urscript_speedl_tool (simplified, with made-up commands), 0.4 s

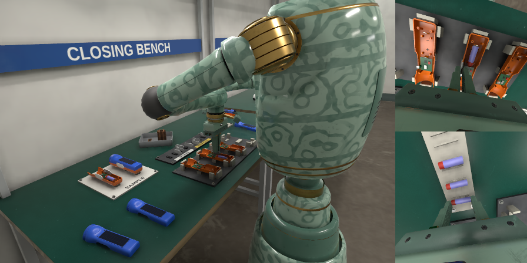R 61 422 1186, -1 100 0, 81 0 -58, 45. L 53 403 872, -1 100 -1, -57 -1 -82, 6. Base. Camera 452, -2 35 94, 100 5 0

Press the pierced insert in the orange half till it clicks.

right: speedl(in_tool([0.000, 0.000, 0.000, 0.00, 0.00, 0.00]), a=5)
right: rq_move(175)
left: speedl(in_tool([0.020, 0.020, -0.024, 0.19, -0.06, -0.70]), a=5)
left: rq_move(169)
set_base([0.000, 0.000, 0.000])
